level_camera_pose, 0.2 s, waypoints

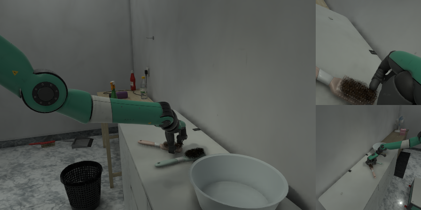R 73 457 917, 10 98 18, 48 -21 85, 18, tips 24 31 132, 26 83 135, 9 55 89. Camera 477, -1 28 96, 100 3 0
R518614479510598518548479585018t500500500i500500500m500500500

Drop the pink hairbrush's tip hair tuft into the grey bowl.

R518614479513596524548473584014t501502500i501497499
